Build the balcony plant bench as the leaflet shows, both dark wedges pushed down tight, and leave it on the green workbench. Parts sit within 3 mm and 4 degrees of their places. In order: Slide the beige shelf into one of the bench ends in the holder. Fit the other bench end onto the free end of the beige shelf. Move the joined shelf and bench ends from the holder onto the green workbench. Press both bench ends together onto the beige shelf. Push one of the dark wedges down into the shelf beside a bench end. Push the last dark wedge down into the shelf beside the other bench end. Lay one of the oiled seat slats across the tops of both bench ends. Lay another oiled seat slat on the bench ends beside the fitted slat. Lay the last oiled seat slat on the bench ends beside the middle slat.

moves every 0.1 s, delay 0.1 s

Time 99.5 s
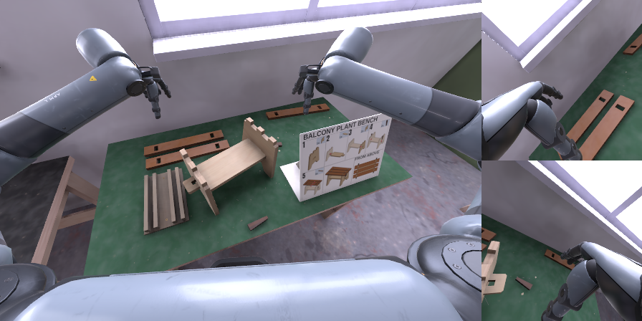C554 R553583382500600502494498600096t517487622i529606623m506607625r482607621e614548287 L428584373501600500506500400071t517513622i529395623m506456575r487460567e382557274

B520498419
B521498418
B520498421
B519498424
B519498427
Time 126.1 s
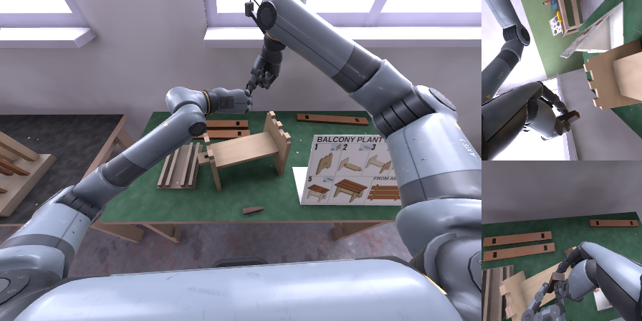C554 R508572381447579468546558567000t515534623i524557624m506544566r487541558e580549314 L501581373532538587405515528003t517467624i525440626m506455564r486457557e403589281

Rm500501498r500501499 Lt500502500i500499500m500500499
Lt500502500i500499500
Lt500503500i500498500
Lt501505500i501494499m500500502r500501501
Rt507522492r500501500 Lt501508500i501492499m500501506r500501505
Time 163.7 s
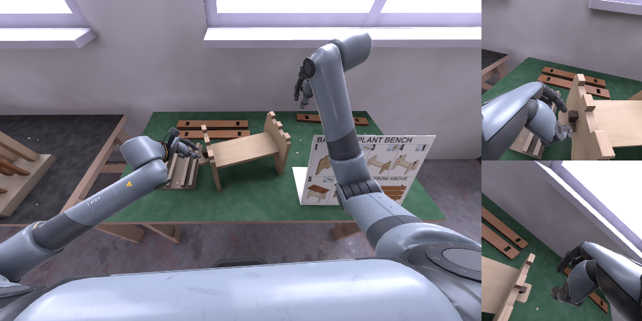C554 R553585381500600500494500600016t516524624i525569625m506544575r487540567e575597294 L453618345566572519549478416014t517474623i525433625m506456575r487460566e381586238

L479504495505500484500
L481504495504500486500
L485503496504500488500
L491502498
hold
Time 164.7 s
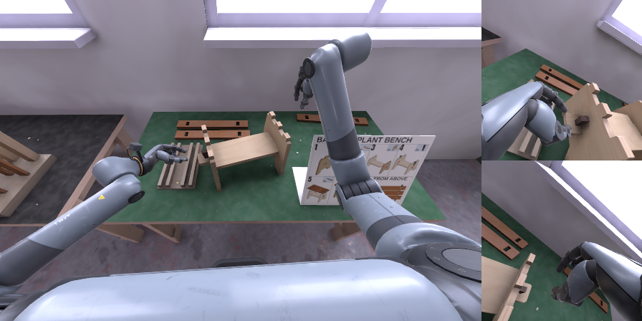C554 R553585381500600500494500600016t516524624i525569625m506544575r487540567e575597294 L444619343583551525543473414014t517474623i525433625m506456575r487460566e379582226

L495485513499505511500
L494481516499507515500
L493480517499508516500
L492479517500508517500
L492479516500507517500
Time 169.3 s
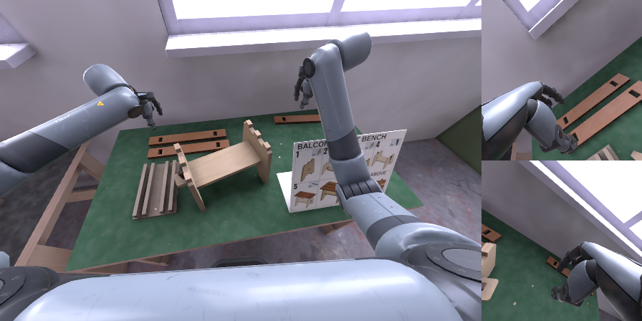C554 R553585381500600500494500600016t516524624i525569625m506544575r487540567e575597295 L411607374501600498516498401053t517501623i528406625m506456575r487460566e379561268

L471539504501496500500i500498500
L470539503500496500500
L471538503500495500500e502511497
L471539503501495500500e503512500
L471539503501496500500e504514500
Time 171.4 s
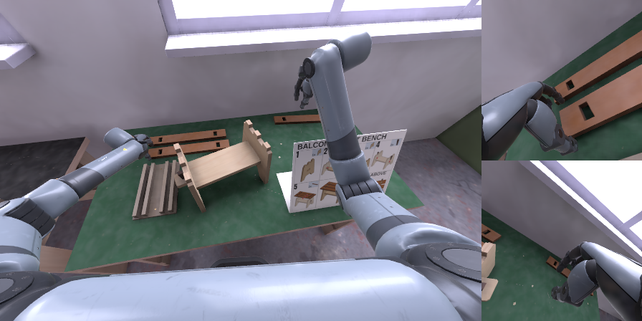C554 R553585381500600500494500600016t516524624i525569625m506544575r487540567e575597294 L381659378501600500531500405049t517498624i528409625m506456575r487460566e388582269

Lt499500500i500501500m500500499
L500501500t500501500
hold
Lt500497500i499505500
Lt500497500
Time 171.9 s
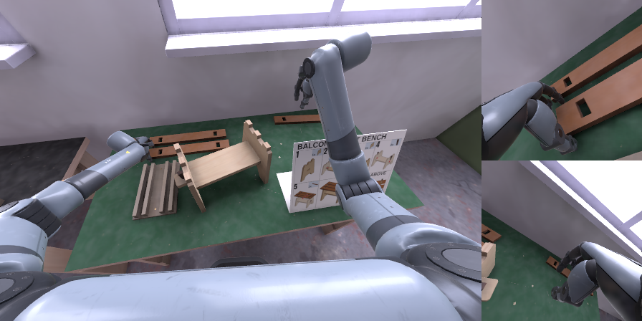C554 R553585381500600500494500600016t516524624i525569625m506544575r487540567e575597294 L381661378501600500531500405046t517496624i527411625m506456574r487460566e389583270

Li500505500
Lt500498500i500505500
Lt500498500i500505500
Lt500498500i500505500
Lt500498500i500500499
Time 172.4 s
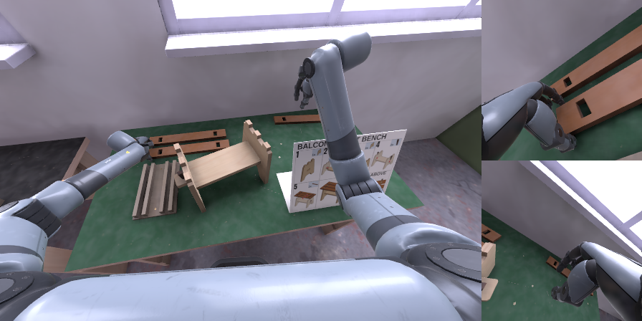C554 R553585381500600500494500600016t516524624i525569625m506544575r487540567e575597294 L381661378501600500531500405038t517492624i527420625m506456574r487460566e389583270

Lt500498500i500499500
Lt500498500
Lt500496500i499508500
Lt500488499i499515498m500500497r500500497
Lt501482498i499520496
Lt501482498m500500497r500500497
Lt501479497i498520496m500500497r500500497
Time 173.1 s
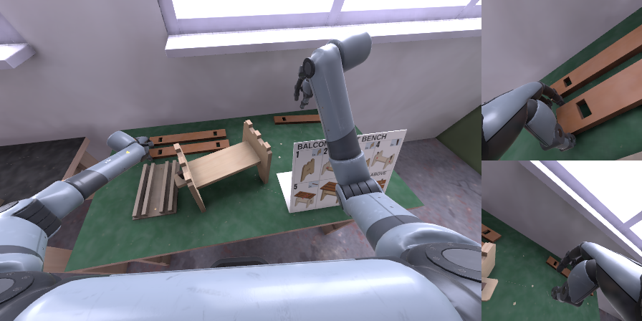C554 R553585381500600500494500600016t516524624i525569625m506544575r487540567e575597294 L381661378501600500531500405035t517490624i526422625m506456571r487460563e389583270

Lm500500497
Lt502480498m500500497r500500497
hold
L495499499m500500497r500499497
L485498497
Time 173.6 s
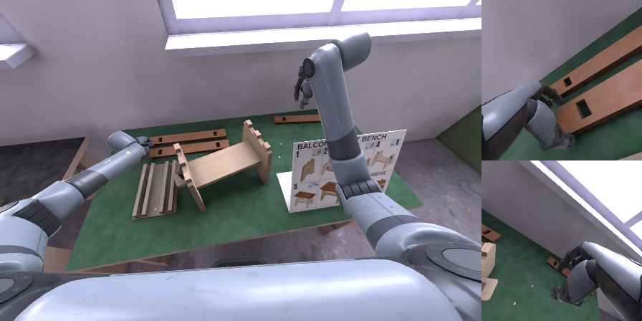C554 R553585381500600500494500600016t516524624i525569625m506544575r487540567e575597294 L381661378501600500531500405035t516490624i526422625m506456567r487459559e388583269

L474497495m500500497r500499498
L467498494
L464499493
L463499493m500499499r500499499
L463499494
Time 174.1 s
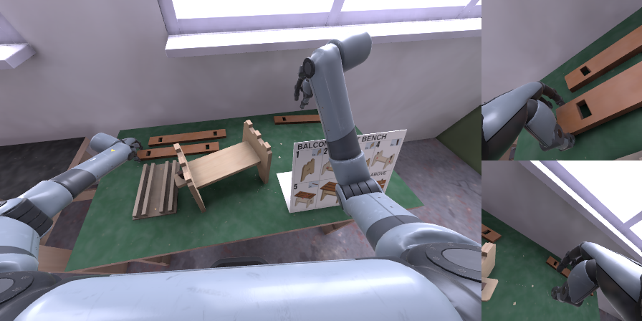C554 R553585381500600500494500600016t516524624i525569625m506544575r487540567e575597294 L364660375501600500531500405035t516490624i526422625m506456564r487458557e386580269

L463498494
L467498494
L472499494
L481499496t502490500i499510499
Lt501500500i500501500e500496505
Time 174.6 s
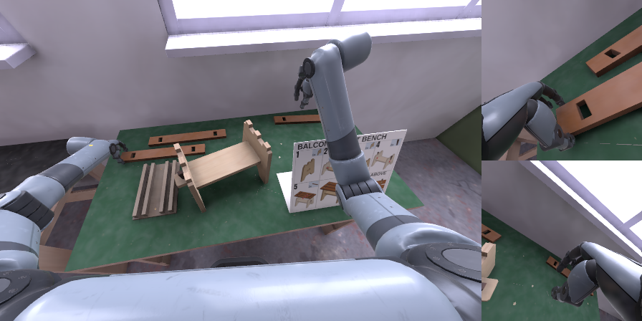C554 R553585381500600500494500600016t516524624i525569625m506544575r487540567e575597294 L347660371501600500531500405035t516490624i526422625m506455563r486457556e388578272

L499499500t500501500i500499500
Lt500501500i500499500
Lt500501500i500498500
L500500500t500502500i500498500
Lt501507500i501491500m500501504r500501504
Lt501505500m500500506r500501505
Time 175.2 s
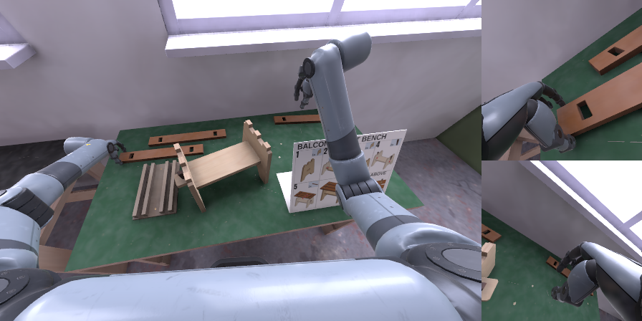C554 R553585381500600500494500600016t516524624i525569625m506544575r487540567e575597294 L347660372500600500531500405041t516494624i527419625m506455564r486457556e387577273

Lt501502500m500500506r500501505
Lm500500506r500501505
L500493500t500504500i500495500m500501505r500501505
L500480500r500501504
L500472499m500500502
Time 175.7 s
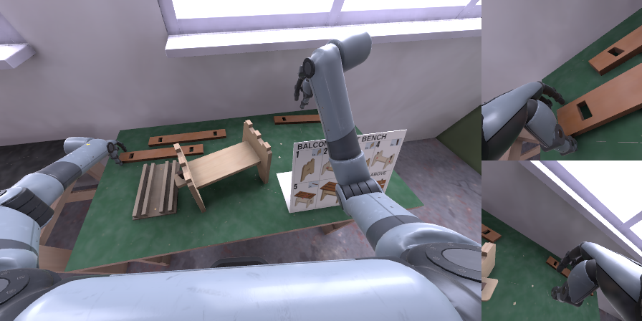C554 R553585381500600500494500600016t516524624i525569625m506544575r487540567e575597294 L347658372500600500531500405051t516500624i528408625m506456573r487460565e385575271

L500473499
L500480499
hold
hold
hold
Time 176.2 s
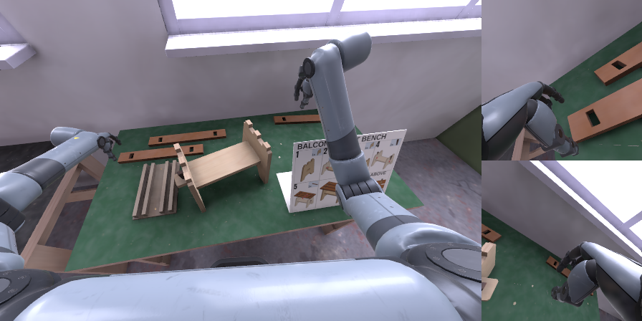C554 R553585381500600500494500600016t516524624i525569625m506544575r487540567e575597295 L347648371500600500531500405054t516502624i528407625m506456575r487460566e382571268

hold
L500499500
hold
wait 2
Lt500501500i500498500m500500504r500500501
Lt500504500i501493500m500497520r500502513
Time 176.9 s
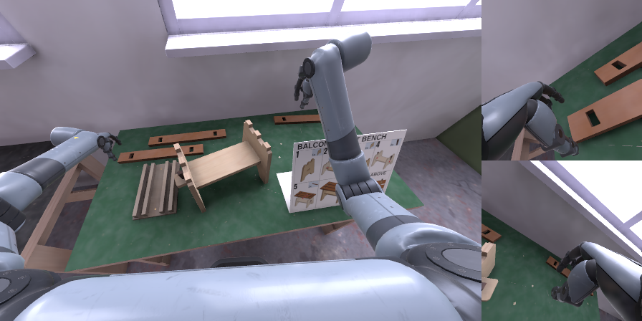C554 R553585381500600500494500600016t516524624i525569625m506544575r487540567e575597294 L347648372500600500531500405054t516502624i528407625m506456575r487460566e382571268

Lt501508499i501493500m500476541r500489538
Lt501509498i501494499m500445542r497453552
Li501494499m500448526r495436537
Lt500504499m500465507r496448513
Lm500484500
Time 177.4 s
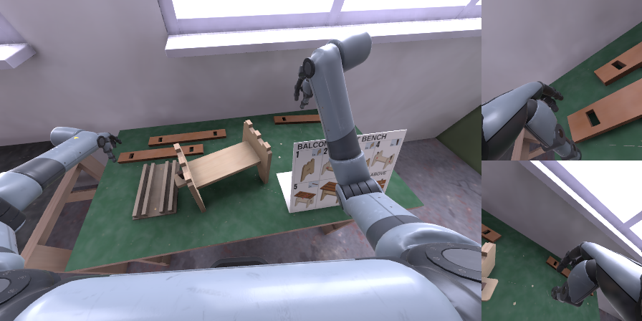C554 R553585381500600500494500600016t516524624i525569625m506544575r487540567e575597294 L347648372500600500531500405096t517512622i529395624m506404625r483409623e382571268

Lr499491498
hold
hold
L518499502500501500500t500489502i499508502m500504500r500504500
L536498505500503500500i499509501m500509500r501510500
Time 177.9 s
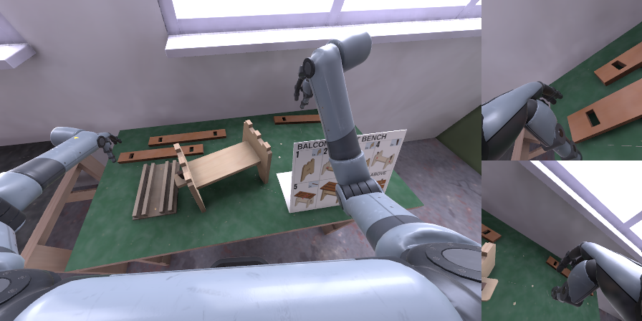C554 R553585381500600500494500600016t516524624i525569625m506544575r487540567e575597294 L347648372500600500531500405096t517513622i529394624m506394625r482393621e382571267

L547497506499504500500i499507501m500505500r500505500
L551496507500504500500i500503500m500505500r500505500
L554497508500505500500t500498500m500501500r500503500
L555498507500505500500t500493501i500503501m500502500e502503503
L553497507500504500500t500499500i500499500m500500499
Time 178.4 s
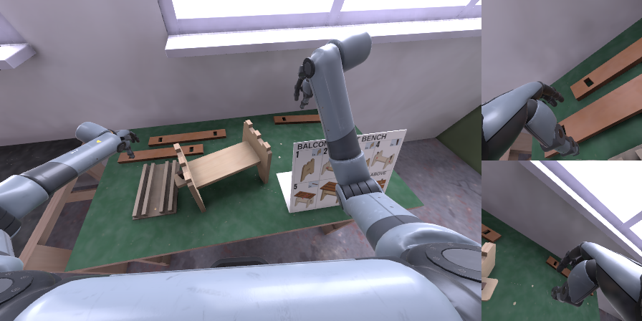C554 R553585381500600500494500600016t516524624i525569625m506544575r487540567e575597294 L374647376500600500523500403082t517501624i528404625m506402625r483403621e381572266

L551497507500504499500t500503500i500500499m500502500
L544497506500504499500
L533497505500503500500
L518499502500502500500
hold
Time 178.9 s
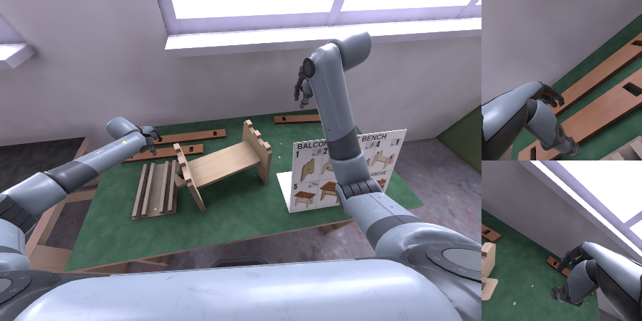C554 R553585381500600500494500600016t516524624i525569625m506544575r487540567e575596294 L397645379500600500517500401082t517503624i528405624m506404625r483404621e384575269

hold
hold
hold
hold
L500513500t500498500i500502501r500503500
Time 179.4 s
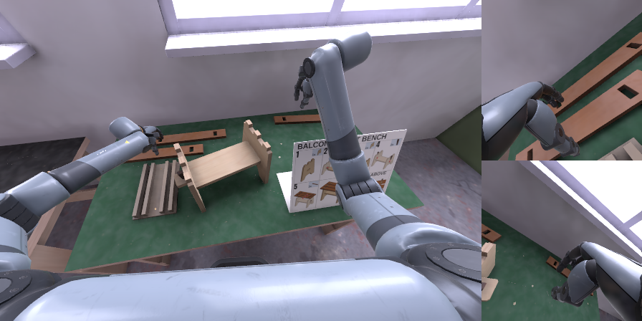C554 R553585381500600500494500600016t516524624i525569625m506544575r487540567e575596294 L397645379501600500517500401082t517503624i528405624m506404625r483404621e384575269

L499526500t500495501i500506501m500502500r501506500
L500528500t500499500i500504500r500502500
L500523500t500498500i500503500m500505500r500503500
L500520499t500499499m500505500
L500517499t500498499
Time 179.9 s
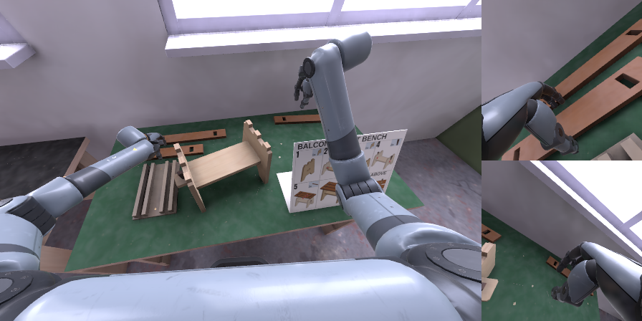C554 R553585381500600500494500600016t516524624i525569625m506544575r487540567e575596294 L397658379501600500517500401074t517499624i528410625m506408625r483409621e388581270

L500510500500500500500t500497500
Lt500491501i500506500m500503500
Lt500499500i500501500m500500499
Lt500500499i500501500m500502500r500503500
Lt500499499i500504500m500505500r500505500
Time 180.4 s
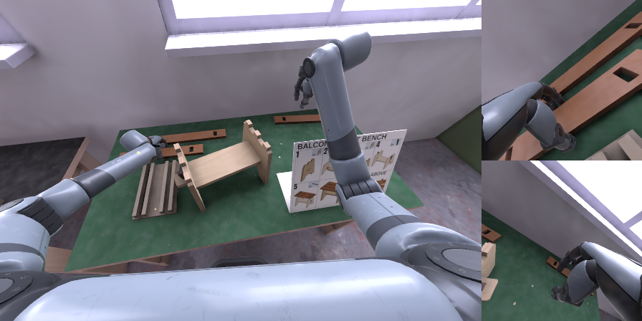C554 R553585381500600500494500600016t516524624i525569625m506544575r487540567e575596294 L397660379501600500517499401067t517495624i527412625m506411624r484410621e389583271

Lt500496500i500504500r500505500
Lt500494500i500504500m500505500r500505500
Lt500494500i500504500m500505500r500505500
Li500504500m500505500r500505500
Lt499500500i500499500m500501500r500505500
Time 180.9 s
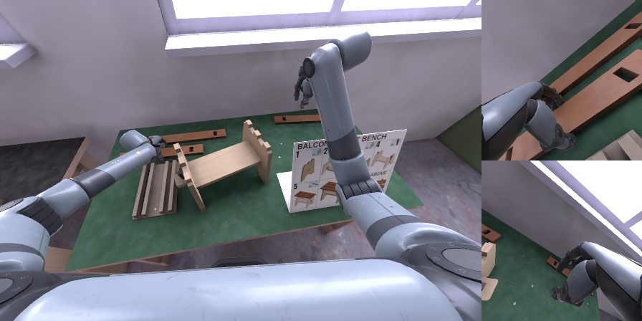C554 R553585381500600500494500600016t516524624i525569625m506544575r487540567e575596294 L397660379501600500517500401056t517490623i527418625m506418625r484419621e389583271

Lt500489499i500505499m500502499r500501500
Lt501476497i499511499m500505499r500502500
Lt502468494i499516498m500508499r500504500
hold
Lt503469493i499518497m500511498
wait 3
L500485500
L502470500e489483498
L507461498500498502500
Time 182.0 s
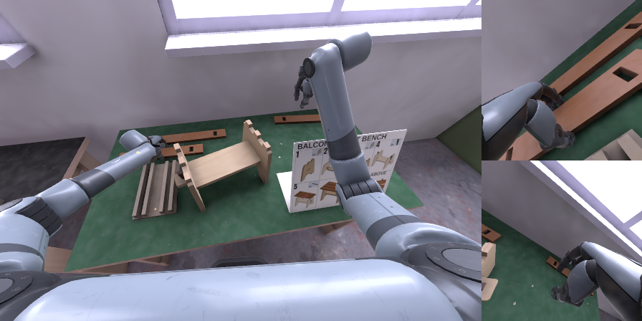C554 R553585381500600500494500600016t516524624i525569625m506544575r487540567e575596294 L397657379501600500517500401052t517487623i527419625m506418625r484418621e387579270

L514460494499495504500
L523458491499492506500
L530457488500491508500
L535457487500491508500
L537458487501491506500
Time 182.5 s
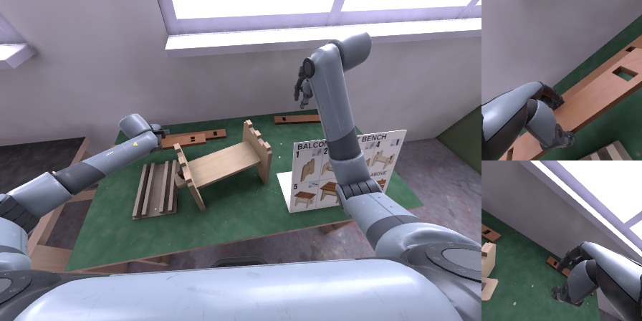C554 R553585381500600500494500600016t516524624i525569625m506544575r487540567e575597294 L408636375491600499528501404052t517487623i527419625m506419625r484418621e384575269

L539460487501493504500e505495512
L540462487501495502500e506495514
L542463488502496501500e508497515
L542465488502497499500
L542465488502498499500
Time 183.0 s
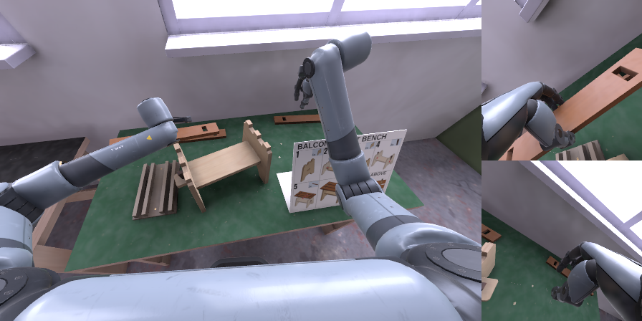C554 R553585381500600500494500600016t516524624i525569625m506544575r487540567e575596294 L429615368486599501539506408052t517487623i527419625m506419625r484418621e387573276

L543465488502498499500
L544465488502498498500
L545467489502498498500
L547474492501498497500e525498526
L549483496499498495500
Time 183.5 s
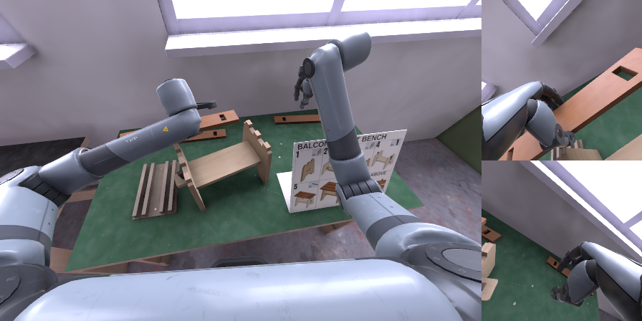C554 R553585381500600500494500600016t516524624i525569625m506544575r487540567e575597294 L452598363489599505543509410052t517487623i527419625m506419625r484418621e398573288

L549494502497498493500
L544505506495499492500
L529515505496500494500
L513520502
L503514499500500499500
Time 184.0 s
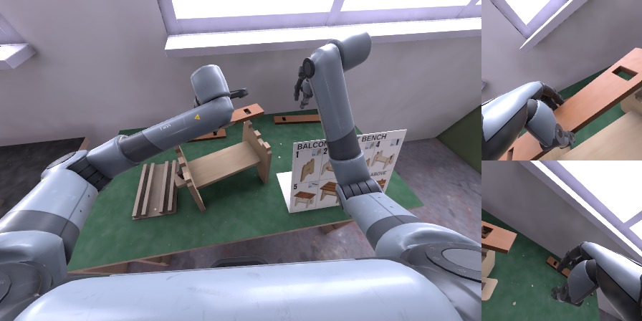C554 R553585381500600500494500600016t516524624i525569625m506544575r487540567e575597294 L473600364499600499545499411052t517487623i527419625m506419625r484418621e411577295

hold
hold
hold
L500503499500500499500
L499508498500501498500
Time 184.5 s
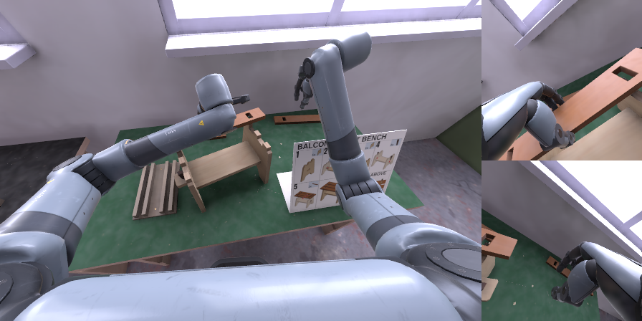C554 R553585381500600500494500600016t516524624i525569625m506544575r487540567e575597294 L474602364500600499546499411052t517487623i527419625m506419625r484418621e411578295

L498508499e495501497
L499506499
L500504499
L501505500
L500507500
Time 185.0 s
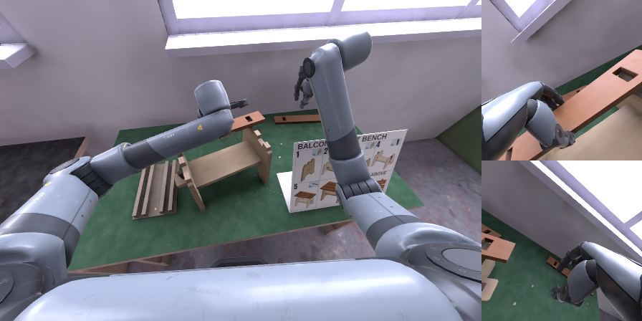C554 R553585381500600500494500600016t516524624i525569625m506544575r487540567e575596294 L473606364502600499545498411052t517487623i527419625m506419625r484418621e409579294

L500508499
L499508499
L500508499t501476496i499513499m500508499r500504499
L500505499t500492500i500504500m500503500r500501500
Lt500501500i500499500m500499500r500499500
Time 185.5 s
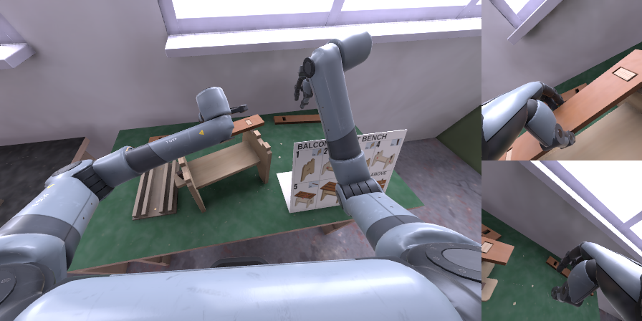C554 R553585381500600500494500600016t516524624i525569625m506544575r487540567e575596294 L473610364502600499545499411052t517487623i527419625m506418625r484418621e409580293

Lt500501500i500499500m500499500r500499500
Lt500501500i500498500m500498500r500498500
Lt500502500i500498500m500498500r500497500
Lt500506500i500495500m500495500r500494500
Lt500507500i501493500m500493500r499494500
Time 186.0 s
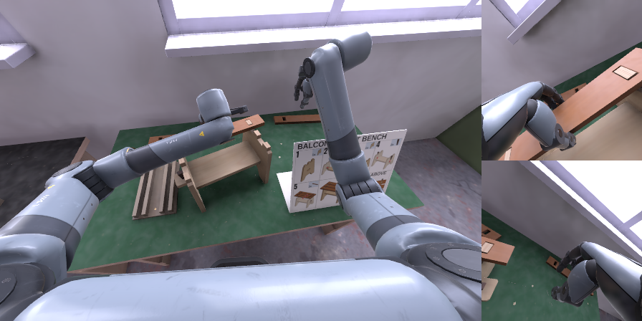C554 R553585381500600500494500600016t516524624i525569625m506544575r487540567e575596294 L473611364502600499545498411059t517491624i527415625m506415625r484415621e409581293

Lt500505500i500496500m500496500r500497500
Lt500501500i500499500m500499500
L500498500t500503500i500498500m500498500r500497500
L500489500t500506500i501494500m500494500r499493500
L500478500m500494500
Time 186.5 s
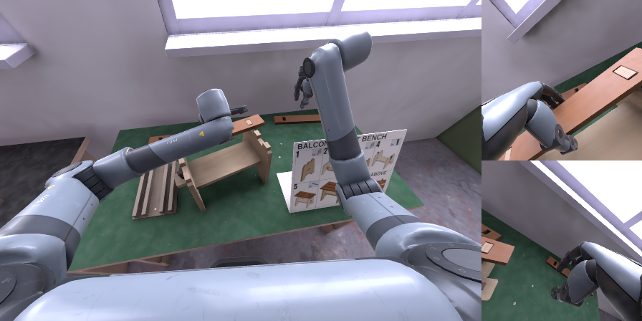C554 R553585381500600500494500600016t516524624i525569625m506544575r487540567e575596294 L473610364502600499545498411072t517498624i528409625m506409625r483409621e409580293

L500468500
L500462499e502484509
L500464499
L500471500
L500484500
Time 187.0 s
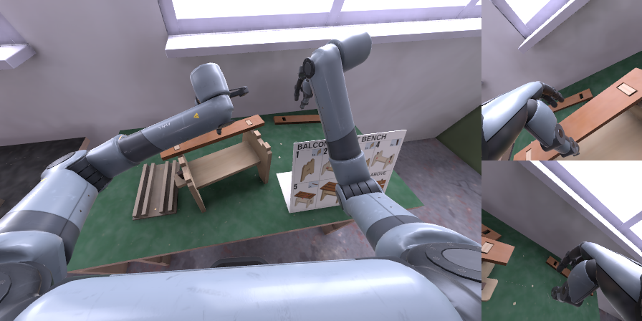C554 R553585381500600500494500600016t516524624i525569625m506544575r487540567e575597294 L473594364502600499545498411082t517502624i528404625m506404625r483404621e410574297

hold
hold
L500500500
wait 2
Le495490502
L501499500e487475503
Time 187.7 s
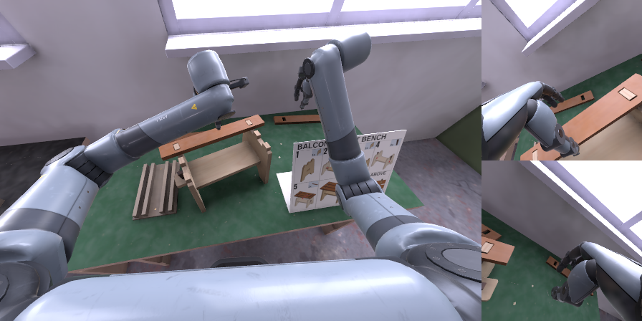C554 R553585381500600500494500600016t516524624i525569625m506544575r487540567e575597294 L473591364502600499545498411082t517502624i528404625m506404625r483404621e410572298

Le485463504
Le487461503
Le488460501
Le492459501
Le494459500
